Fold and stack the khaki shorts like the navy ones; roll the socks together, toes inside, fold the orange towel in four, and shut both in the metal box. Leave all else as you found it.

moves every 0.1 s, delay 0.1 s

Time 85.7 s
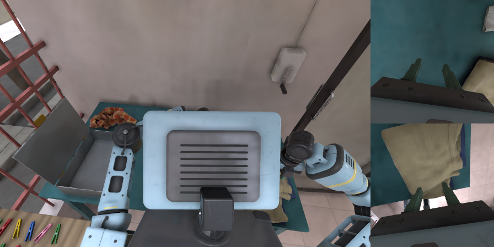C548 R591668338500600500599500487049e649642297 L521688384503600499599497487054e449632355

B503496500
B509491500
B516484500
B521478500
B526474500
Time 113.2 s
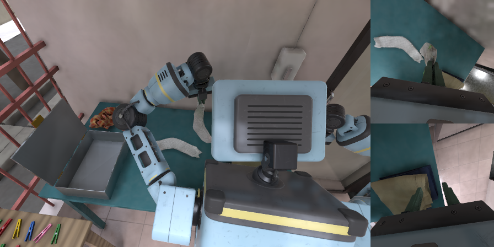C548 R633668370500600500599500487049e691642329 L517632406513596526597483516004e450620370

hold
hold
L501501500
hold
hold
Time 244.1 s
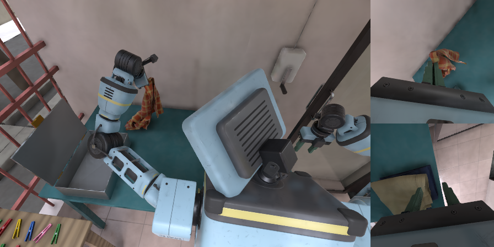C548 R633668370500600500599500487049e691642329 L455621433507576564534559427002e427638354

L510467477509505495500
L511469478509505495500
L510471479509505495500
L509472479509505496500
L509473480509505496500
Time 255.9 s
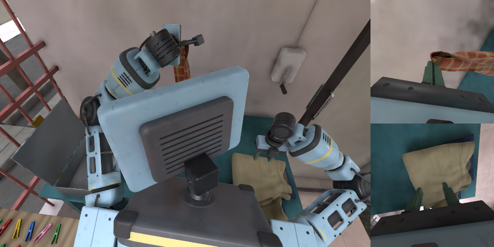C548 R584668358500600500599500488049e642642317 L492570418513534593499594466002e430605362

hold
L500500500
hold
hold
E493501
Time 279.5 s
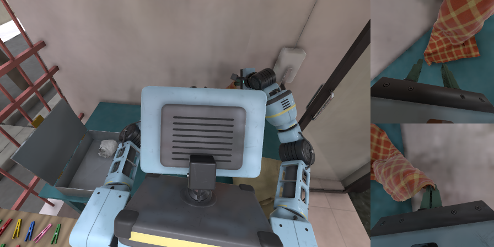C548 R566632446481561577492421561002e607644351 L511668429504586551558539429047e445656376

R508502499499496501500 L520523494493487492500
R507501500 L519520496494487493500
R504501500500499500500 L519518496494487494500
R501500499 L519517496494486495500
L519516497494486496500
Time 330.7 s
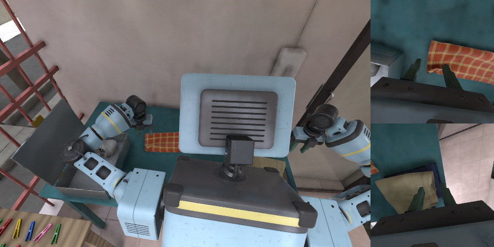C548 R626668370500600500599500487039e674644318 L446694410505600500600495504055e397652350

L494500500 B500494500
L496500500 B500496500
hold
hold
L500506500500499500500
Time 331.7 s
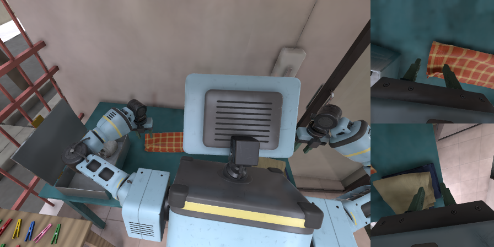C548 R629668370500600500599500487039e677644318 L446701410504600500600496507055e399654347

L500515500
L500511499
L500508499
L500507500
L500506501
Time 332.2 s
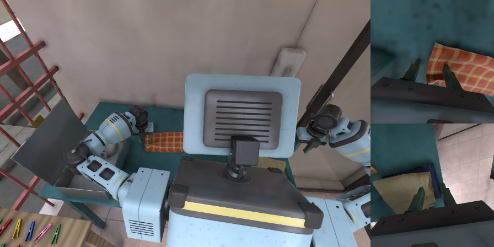C548 R629668370500600500599500487039e677644318 L446709410503600500599496509055e399655347

L500504500
L500502500
hold
hold
L502502500500500499493
L503502500500500499487
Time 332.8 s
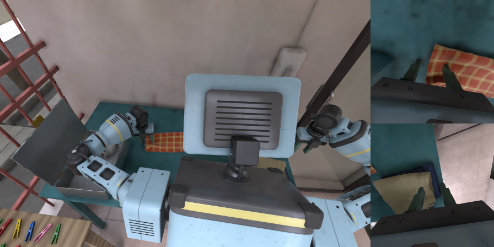C548 R629668370500600500599500487039e677644318 L446710410503600501600497509055e399656347

L504502500
L505502500500500499493
L506502500500500498500
L505502501500500498490
L505502501500500498490
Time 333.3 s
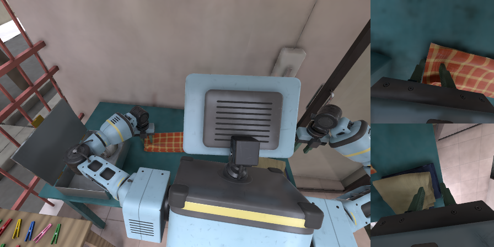C548 R629668370500600500599500487039e677644318 L447710410504600501599496510037e399656348

L504502501500500499496
L505502500500500499500
L505502500500500498491
L504502500500500497500
L503502501500500498495
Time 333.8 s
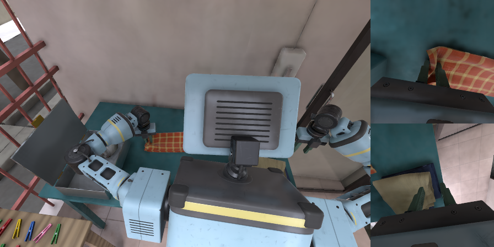C548 R629668370500600500599500487039e677644318 L450710410507600501599493509015e400656348

L503502501500500498500
L503501500500500497500
hold
L501502500
L501502500500500499496
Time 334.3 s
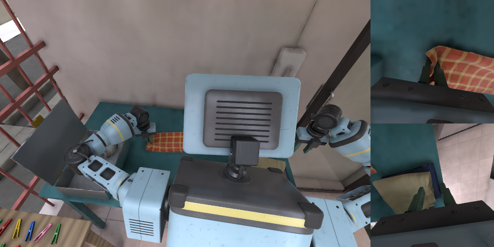C548 R629668370500600500599500487039e677644318 L451710410511599501599489509011e400657348

hold
L500502500500500500500
hold
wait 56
L505494500500500501500
L510486500500501502500
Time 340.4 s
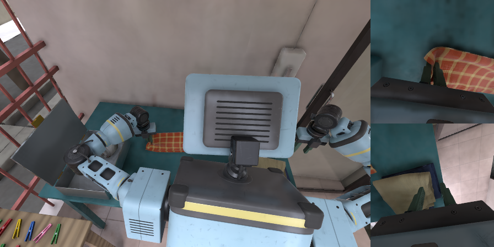C548 R629668370500600500599500487039e677644318 L451710410511599501599489509007e399657348

L513482501500501503500
L514481501500501503495
L514481501500501503500e507494513
L515481501499501503500e507493513
L517480501499501503500
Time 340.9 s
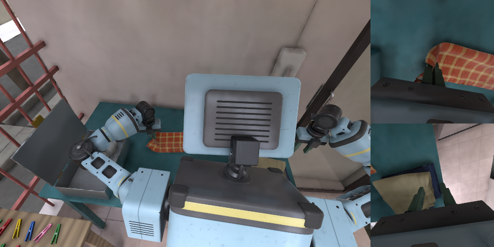C548 R629668370500600500599500487039e677644318 L458701410507600501599493508004e403655353

L518479501499500503500
L519479501500500503500
L520478501500501503500
L522478501499501503500
L523478502499501503500
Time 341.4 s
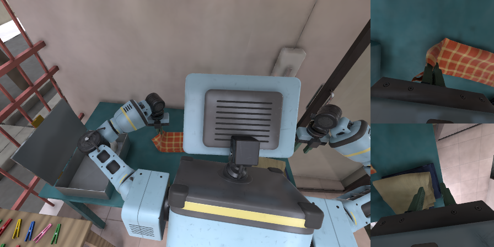C548 R629668370500600500599500487039e677643318 L468690411501600500600499507004e410652363

L523479502500501503500e517482518
L523480502500501503500e517474516
L524481501500501503500e517472514
L524483501500501504500e520472514
Re500500500 L523484501500501504500e521471512
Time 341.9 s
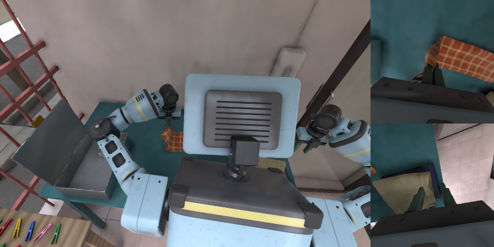C548 R629668370500600500599500487039e677644318 L481678411495600500600505505004e420642372

L523484501500501504500e523475512
L523484502500501505500e526479513
L524485502499502506500e527477511
L524487501499502506500e529477510
L524488501500501506500
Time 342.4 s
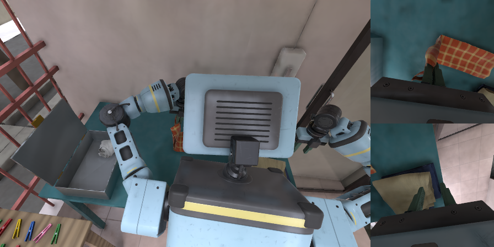C548 R629668370500600500599500487039e677644318 L494670412486599500599514502004e433628379

L523492501500501506500
L524495501500501506500
L523499501500501506500e530488507
L523503500500501506500e531486505
L523508500500502506500e529492505
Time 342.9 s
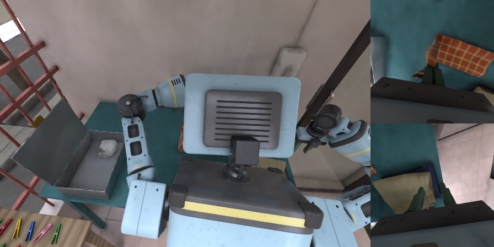C548 R629668370500600500599500487039e677644318 L507666412474597500597526500004e450621383

L522511501500502506500
L522513501500501506500
L522515500500501506500
L521516500500501506500e530500503
L520516500500501505500e530495500
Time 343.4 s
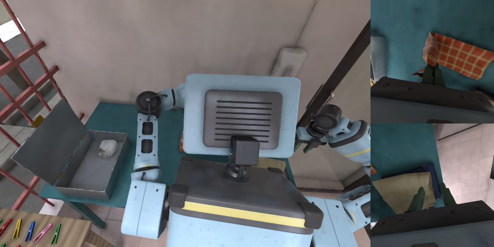C548 R629668370500600500599500487039e677644318 L519672412463593501593537498004e467620386

L520515500501501504500e527499500
L520515500500501503500
L519515500500501503500
L518515500500501503500
L518517500500501503500
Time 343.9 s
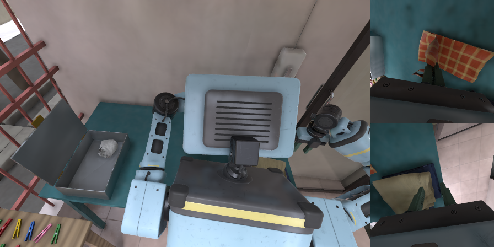C548 R629668370500600500599500487039e677644318 L530680411456590501590544497004e482622386

L517517500500500503500
L517517500501500503500e526505497
L517519499e526503496
L516519500500501502500e524507496
L514518500e519510497
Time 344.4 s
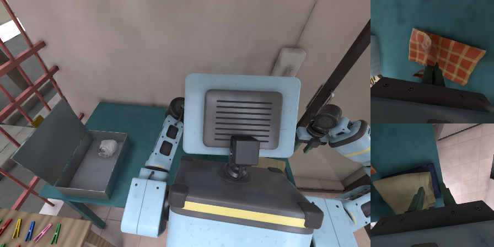C548 R629668370500600500599500487039e677644318 L540690411451587502587549497004e495626385

L509510500
L503504499
L500500500
hold
hold
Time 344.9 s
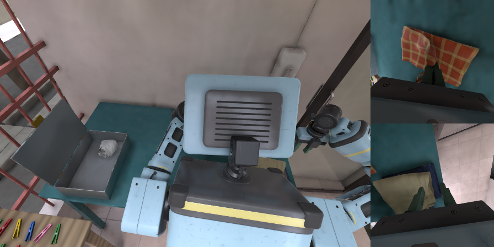C548 R629668370500600500599500487039e677644318 L544695411450587502587550496004e501629384

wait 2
Le499505502
Re500498499 Le497513505
Le495518506
Le496517505
L500501500500500501500e498519504
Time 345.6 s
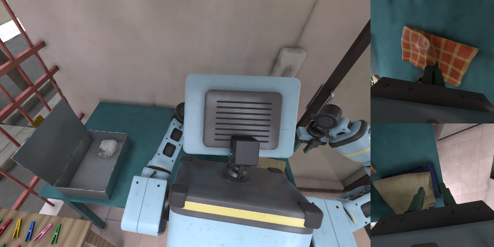C548 R629668370500600500599500487039e677644318 L544695411450587502587550496004e499634386

L504504500500500502500e505518501
L508509500500500504500e515516497
L511510500501500505500
L510510500501500505500
L506507500
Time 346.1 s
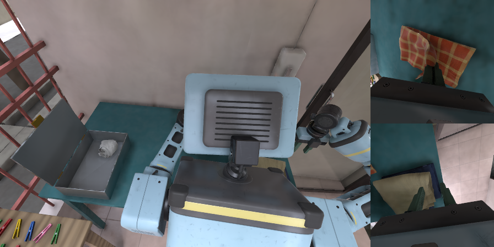C548 R629668370500600500599500487039e677643318 L547698411446584502584554496004e504642385

L502502500
hold
hold
hold
hold
B500499500
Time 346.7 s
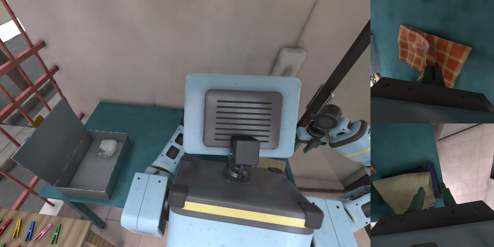C548 R629668370500600500599500487039e677643318 L548700410444583503583556497004e507644384

L498500500 B500498500
L497500500 B500497500
L496500501 B500496500
L496500501 B500495500
L495500500 B500494500
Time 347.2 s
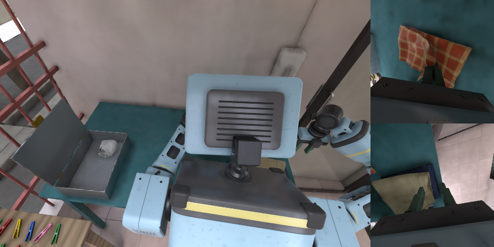C548 R630668369500600500599500487039e678643318 L548700411444583503583556497004e507644385

L494500500 B500493500
L492500501 B500493500
L492500501 B500492500
L491500501 B500491500
L491500501 B500490500
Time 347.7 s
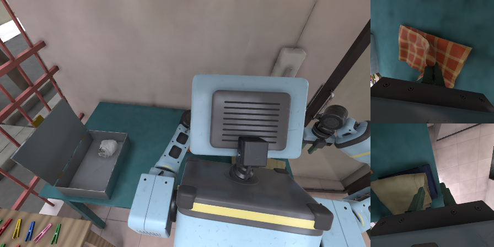C548 R634668369500600500599500487039e682643317 L548700410444583503583556497004e506643386

L490500501 B500490500
L489500501 B500490500
L490500501 B500490500
L490499501 B500490500
L490500501 B500489500
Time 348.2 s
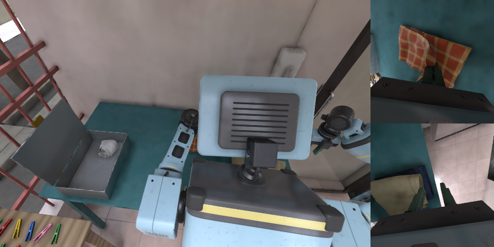C548 R640668368500600500599500487039e687643316 L548700411444583503583556497004e506643387

L490500501 B500489500
L490500501e492496502 B500490500
L490500501 B500491500
L490500501 B500491500
L492500501 B500492500
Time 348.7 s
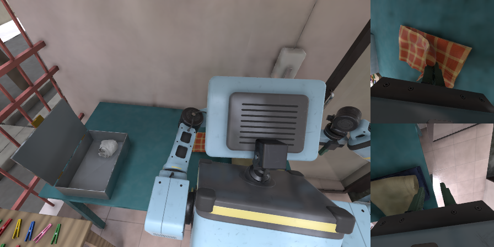C548 R645668367500600500599500487039e693644316 L548700410444583503583556497004e506642387

L493500501 B500493500
L493500501 B500493500
L494500501 B500494500
L496500500 B500495500
L496500500 B500496500
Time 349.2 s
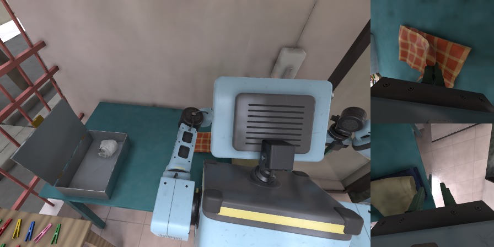C548 R649668367500600500599500487039e697644315 L548700411444583503583556497004e506641387

B500497500
L498500500
L499500500
hold
hold
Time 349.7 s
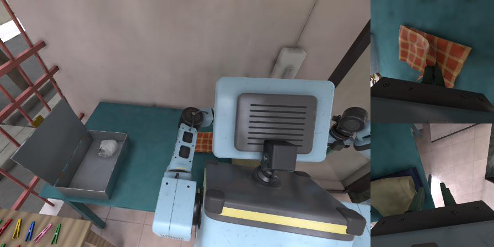C548 R650668367500600500599500487039e698644315 L548700410444583503583556497004e506641388

hold
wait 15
L504503500500500501500
L507506500500500502500e512498498
L508507500500500503500e516496497
L508506500500500503500e515499497
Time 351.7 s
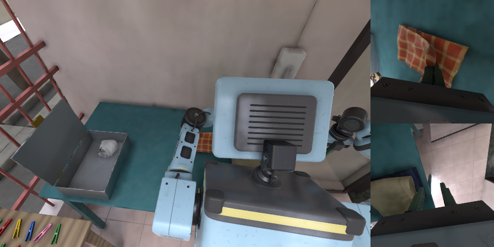C548 R650668367500600500599500487039e698644315 L550701410442582503582558497004e509641387

L507506500e512498497
L506506500500500502500e512498497
L506504500500500502500e512498497
L506505500500500502500e513499497
L505504500500500502500e513499497
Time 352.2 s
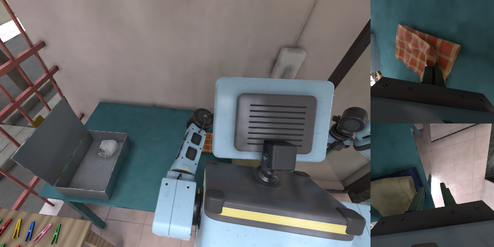C548 R650668367500600500599500487039e698644315 L554705410439579503579561497004e516640385

L505503500e511498497
L503502500500501501500e506499498
hold
L500500500500500500500
hold
L500500500500500500510
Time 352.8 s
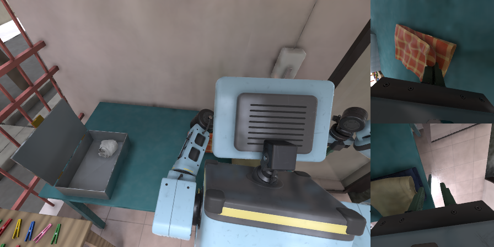C548 R650668367500600500599500487039e698644315 L556706410438578503578562496004e521640384

L500500500500500500506
Le502496499
L500499500
hold
hold
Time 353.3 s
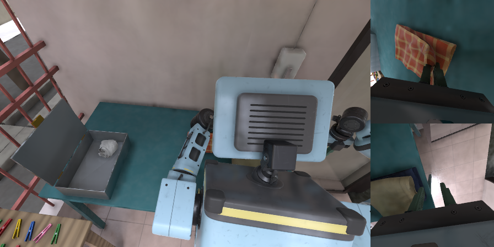C548 R650668367500600500599500487039e698644315 L556705410438578503578562496009e521639384

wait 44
L500500500500500500507
hold
L501499500500500500510
L502498500
L503498500
L504498499
